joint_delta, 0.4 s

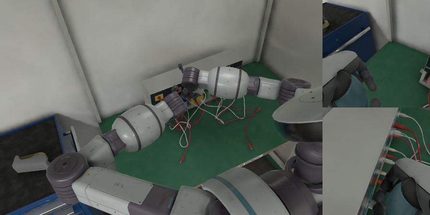R joints 70 27 -69 82 41 -93 150, 808 -104 122, 35 38 -86, -1 -91 -41, 0, tips 23 44 132, 28 67 135, 9 56 78. L joints 88 44 -92 119 47 -94 142, 635 130 215, 17 -29 -94, -50 -85 18, 7, tips 24 -39 133, 26 -78 135, 9 -55 92. Torso joints 553. Base. Camera -124 405 1190, 64 -25 -73, -43 -90 -8

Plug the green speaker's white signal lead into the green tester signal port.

R504491502476500508488500t505516493i504483489m500500500 L499499500496500502498499t500500500i500500500m500500500 B500500500
